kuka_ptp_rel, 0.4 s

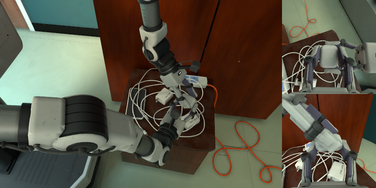R joints 74 -19 49 128 -69 18, 647 146 558, 41 91 0, 91 -41 -1, 53. L joints 110 -7 100 154 -34 10, 653 146 585, 61 -29 -74, -42 -91 1, 44. Torso joints 440. Camera 549 -304 1176, -9 60 -79, 99 15 0

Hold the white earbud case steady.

R: GRIP(43.5)
L: PTP_REL {A1 -0.24, A2 -0.12, A3 0.03, A4 0.70, A5 -0.64, A6 -0.75}
L: GRIP(53.7)
